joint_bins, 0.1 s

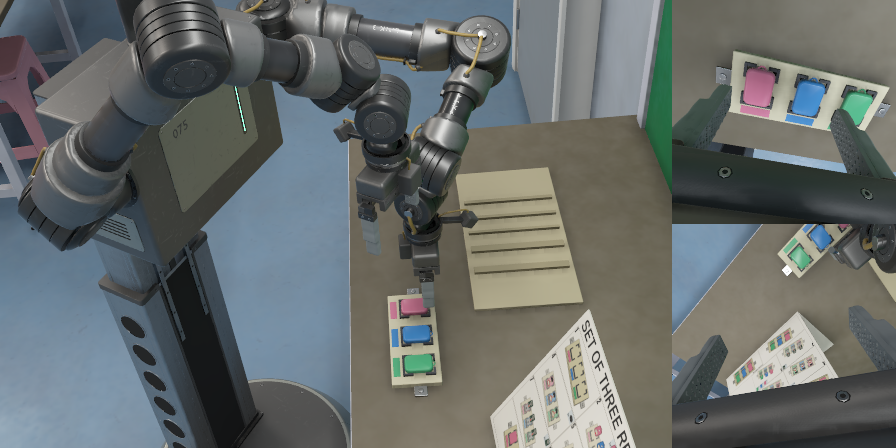R joints 143 -8 -131 102 -32 42 -157, 456 8 422, 0 0 -100, 0 100 0, 110. L joints 85 24 -111 115 -70 -15 31, 419 166 118, 1 -1 -100, 52 -86 1, 90. Torso joints 844. Camera 986 -834 1349, -44 59 -68, 85 52 -11

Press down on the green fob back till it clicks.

128 128 128 128 128 127 128 255 130 128 125 129 130 128 128 208 129
